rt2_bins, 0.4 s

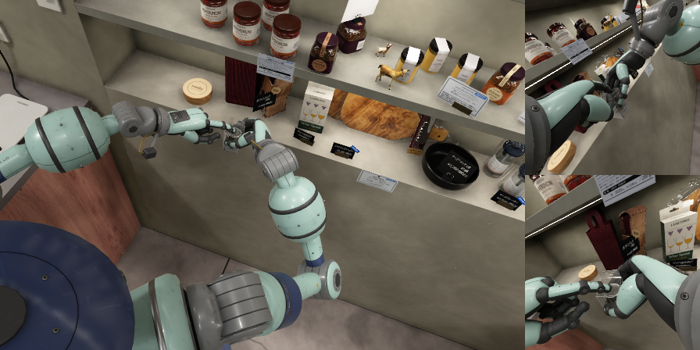R 505 -355 90, 56 58 -58, 71 -70 -1, 36, tips 12 22 124, 20 72 125, 4 74 126, -13 77 122. L 500 -288 90, 3 -37 -93, -15 92 -37, 0, tips 33 -78 94, 31 -117 117, 5 -40 64, -10 -38 59. Camera -118 -163 863, 51 -24 -82, -33 -94 7

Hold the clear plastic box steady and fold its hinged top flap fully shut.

0 128 128 128 128 128 128 198 128 128 128 128 128 128 128 130 129 128 129 128 128 128 125 128 128 128 255 128 128 128 127 130 129 128 128 128 128 128 128
